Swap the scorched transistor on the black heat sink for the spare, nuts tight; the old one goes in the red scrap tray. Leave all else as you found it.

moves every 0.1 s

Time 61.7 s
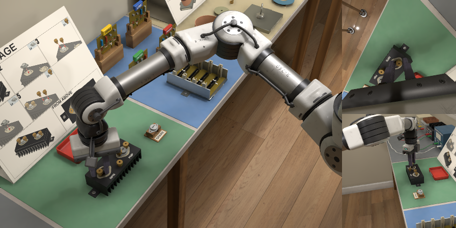C545 R457733429500600500401500484023e536655468

R500500500500561500500
R500500499500558500500
R500500500500545500500
R500500500500529500477e499497498
R500500500500514500500
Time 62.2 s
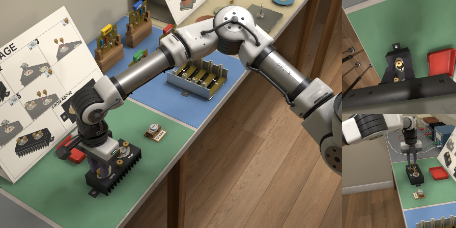C545 R457733429499600500420500559023e536651465

R500500500500505500500
hold
hold
hold
R500500500500496500500
R500500500500476500500
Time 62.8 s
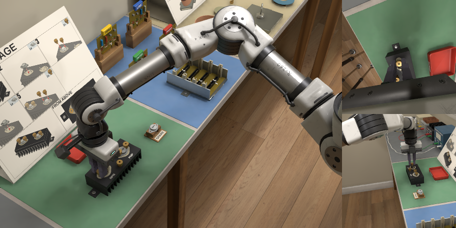C545 R457733429499600500420500559015e536651465

R500500500500455500500
R500500500500445500500
R500500500500443500500
R500500500500442500500
R500500500500442500500
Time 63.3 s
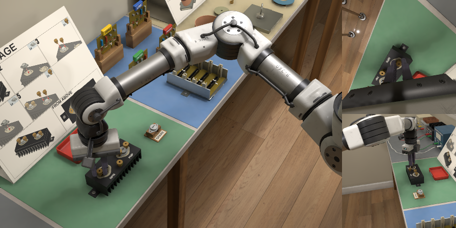C545 R457733429500600500405499470015e536656468

R500500500500442500500
R500500500500442500500
R500500500500442500500
R500500500500442500500
R500500500500442500500
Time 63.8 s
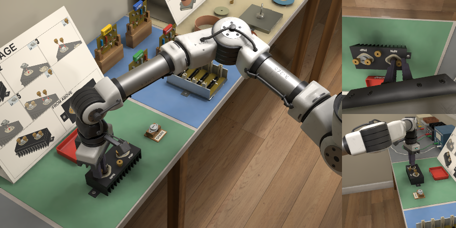C545 R457733429500600500479500402015e536661470

R500500500500442500500
R500500500500442500500
R500500500500442500500
R500500500500442500500
R500500500500442500500
